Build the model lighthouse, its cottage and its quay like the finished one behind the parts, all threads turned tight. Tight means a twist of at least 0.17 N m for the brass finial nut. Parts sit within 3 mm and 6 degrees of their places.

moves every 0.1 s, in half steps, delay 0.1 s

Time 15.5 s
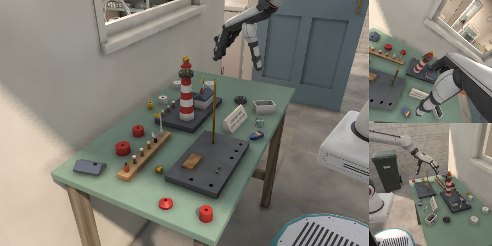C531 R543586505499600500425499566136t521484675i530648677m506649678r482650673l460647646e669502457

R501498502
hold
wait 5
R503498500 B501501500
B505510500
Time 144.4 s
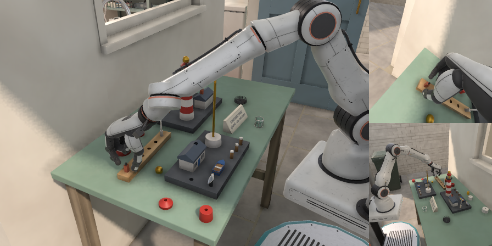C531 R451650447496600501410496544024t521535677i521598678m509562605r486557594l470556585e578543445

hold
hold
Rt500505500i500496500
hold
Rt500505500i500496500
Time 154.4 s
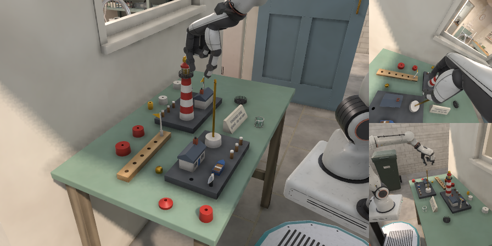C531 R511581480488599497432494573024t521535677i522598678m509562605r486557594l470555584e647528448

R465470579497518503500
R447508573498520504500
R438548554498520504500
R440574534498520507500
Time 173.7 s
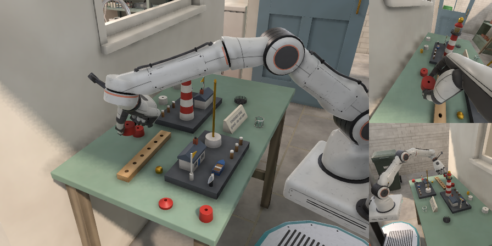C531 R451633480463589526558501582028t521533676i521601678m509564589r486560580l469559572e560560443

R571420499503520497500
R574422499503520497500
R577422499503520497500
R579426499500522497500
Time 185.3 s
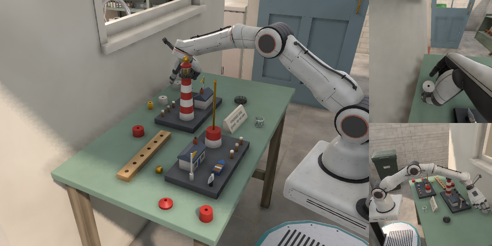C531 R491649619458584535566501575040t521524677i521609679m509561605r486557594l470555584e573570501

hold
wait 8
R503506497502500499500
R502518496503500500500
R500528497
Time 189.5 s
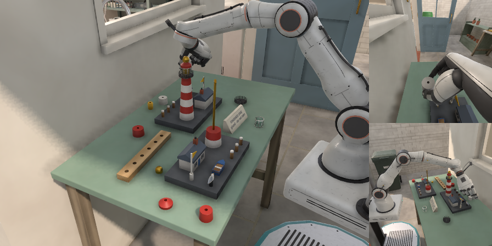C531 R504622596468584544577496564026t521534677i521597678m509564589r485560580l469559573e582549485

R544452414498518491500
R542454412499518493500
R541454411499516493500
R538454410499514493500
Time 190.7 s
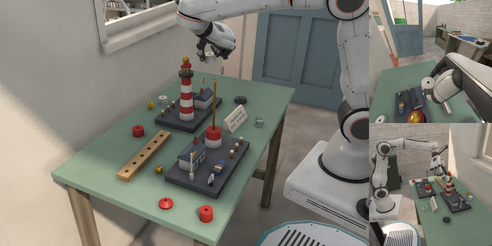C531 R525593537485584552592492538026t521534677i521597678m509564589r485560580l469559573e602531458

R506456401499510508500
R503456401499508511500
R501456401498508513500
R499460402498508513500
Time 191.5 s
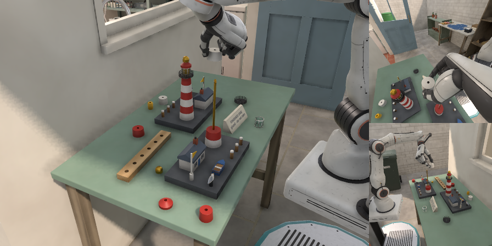C531 R525576494477581553595508530026t521534677i521597678m509564589r485560580l469559573e612528450

R497538430499490490500
R496548459499492487500
R500542484499496490500
R502524499
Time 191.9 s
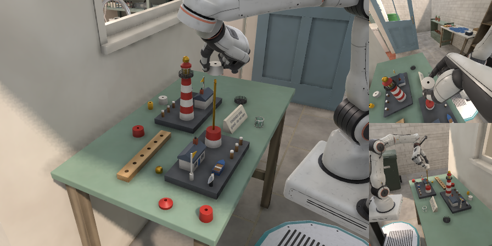C531 R524584481479583552593501536026t521534677i521597678m509564589r485560580l469559573e610529447

R503508500
hold
hold
hold
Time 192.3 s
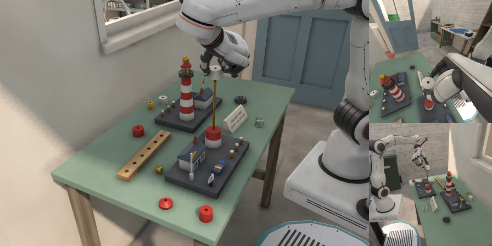C531 R524586481480583552593500536026t521534677i521597678m509564589r485560580l469559573e609529447

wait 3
R503500503
Rt500515497r500501499
hold
hold
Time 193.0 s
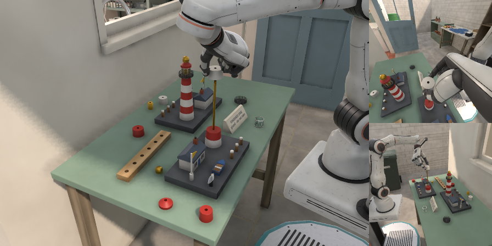C531 R524586481480583551593500536026t521534677i521597678m509564589r485561580l469559573e609529447

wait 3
R503500500
R503506500498502501500
R504510502500502503500
R504510502500500503500
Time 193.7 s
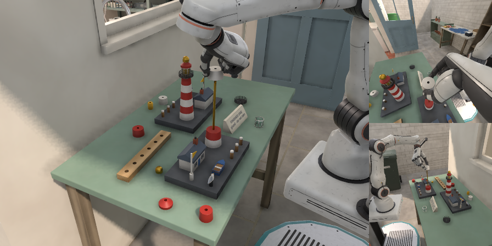C531 R524587481480583551593501536026t520534677i521597678m509564589r486561579l469559572e609529447

R504508502
R503510500
R503510500
R503506500
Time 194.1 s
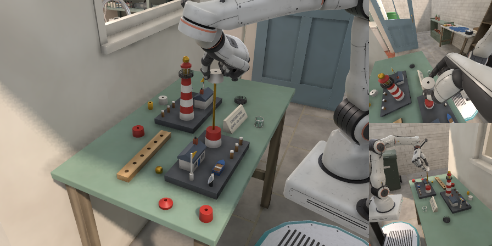C531 R524589481479583551593502536026t520534677i521597678m509564589r486561579l469559572e610529447

hold
hold
R501520502
R501544502
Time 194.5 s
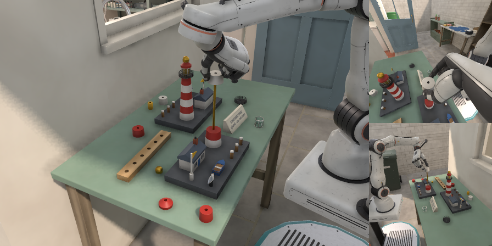C531 R524590481479583551593502536026t520534677i521597678m509564589r486561579l469559572e610529447

R504570502
R504584502
R503596500
R503602500
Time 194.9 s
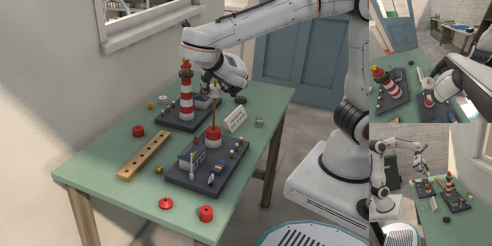C531 R524604481479583552593502535026t520534677i521597678m509564589r486561579l469559572e607529447

R504602499
R506596500
R506576500
R504558502
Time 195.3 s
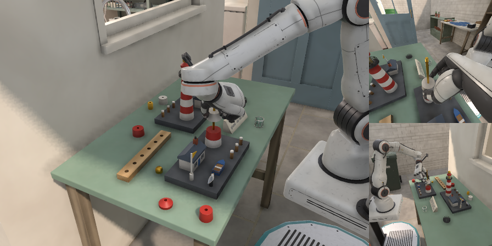C531 R524626481479582553594501535026t520534677i521597678m509564589r486561579l469559572e600532445

R503538500t502514497i502487497
R503520500
hold
R504502502
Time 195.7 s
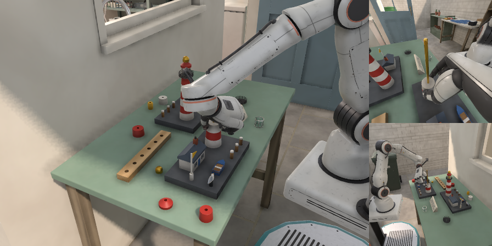C531 R524636481479583552593502535026t521534677i521597678m509564589r486561579l469559572e596533445

Rt500515497i502486497
hold
Rt500512498i502490498
Rt500504499i500497499
R501500502t500499500i499500500
Rt500499500i500501500
Rt500498500i500502500
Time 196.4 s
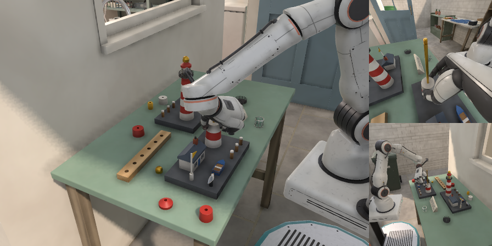C531 R524636481479583551593502536028t522532677i522597678m509564589r486561579l469559572e597533445

Rt500498500i500502500
R503496500t500495500i500507500m500499502r500499502l500499502
R506480489t500494500i500508500m500499508l500500504
R511464479t499496500m500499508r500497508l500499505
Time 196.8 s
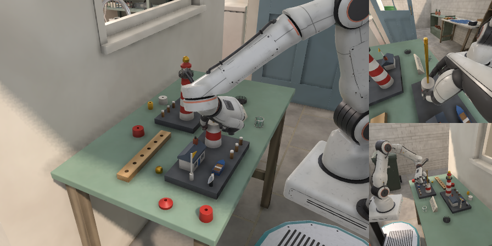C531 R524636481479583551593502536032t522529677i521601678m509564589r486561580l469559573e597533445

R513458475i500503500m500500509r500498505l501497508
R511460477m499499508r500496506
R508476485m499499507r500498505l501499503
Rl501500503
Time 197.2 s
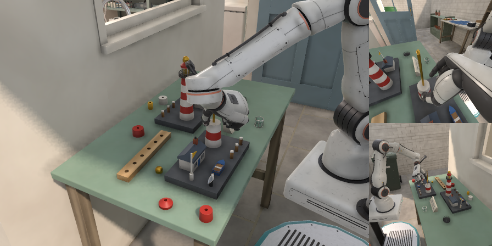C531 R527628476479583551593502536039t521525677i522607678m509563601r486557587l469556581e602531444

R501500502m500500502r500500503
Rr500501502
R502496499t500502500r500501503l501499501
R502478487t500501500i500499500r500501502
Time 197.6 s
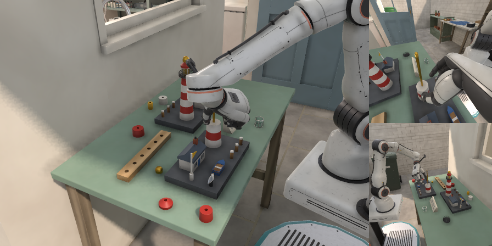C531 R527627475479583551593502536039t521525677i522608678m509562605r486556592l470556584e602531444

R499460477498498501500
R475448469497494500500
R448452468499490498500
R421472479497488497500
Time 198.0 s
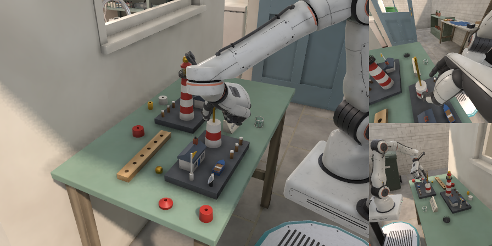C531 R525619471478584550593502538037t521526677i522607678m509562605r486557594l470555585e603531444

R403494495496486498500
R394510510496484498500
R397518519496482498500
R400520529496482498500
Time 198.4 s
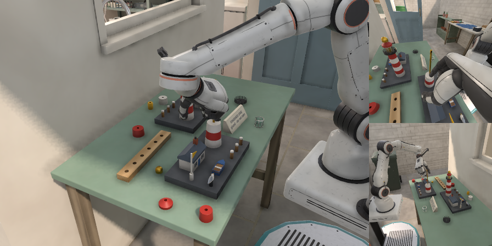C531 R505617468475586545589501546037t521526677i522607678m509562605r486557594l470555585e590536441

R401520539497482500500
R406520551497482500500
R414520560496482501500
R419520571496482501500
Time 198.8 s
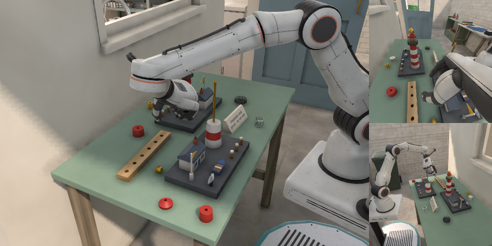C531 R484621476473588540583500556037t521526677i522607678m509562605r486557594l470555585e576545442

R427520578497482500500
R431522585497482500500
R438526584497482500500
R442538580497484500500
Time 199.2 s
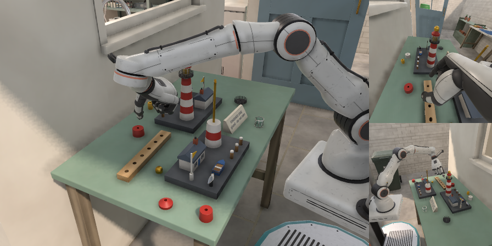C531 R467626491470590533575500566037t521526677i522607678m509562605r486557594l470555585e565554448

R446554574497484500500
R460568557500488500500
R475574541500492500500
R487566522
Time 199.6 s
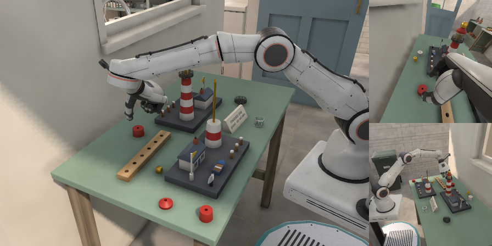C531 R455637506470591528568500573037t521526677i522607678m509562605r486557594l470555585e557564454

R495548510
R503526503500498503500
hold
hold
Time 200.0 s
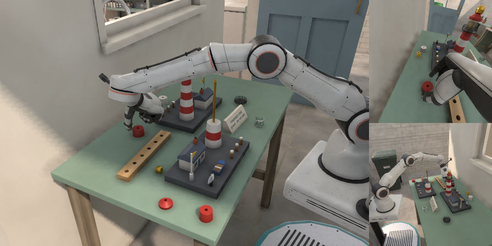C531 R453649509469591528567500574037t521526677i522607678m509562605r486557594l470555585e554568455

hold
hold
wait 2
R501512502501500502500
R502524499503500503500
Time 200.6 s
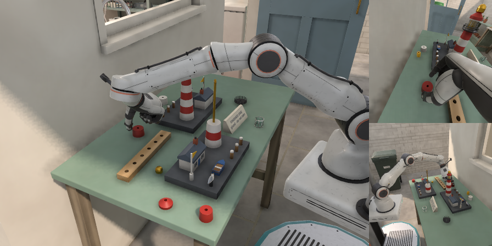C531 R453649509468591528566501575037t521526677i522607678m509562605r486557594l470555585e555567455

R502532499
R503530500
R504522502
R503510500
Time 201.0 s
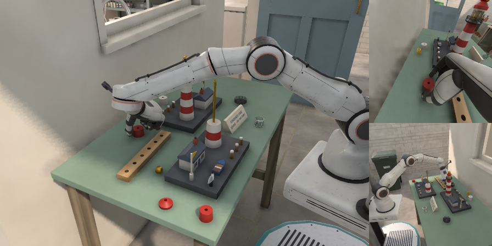C531 R453656509468590529566500575037t521526677i522607678m509562605r486557594l470555585e554569455

hold
hold
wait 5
Rt500506500i499495500
Rt500512500i499489500
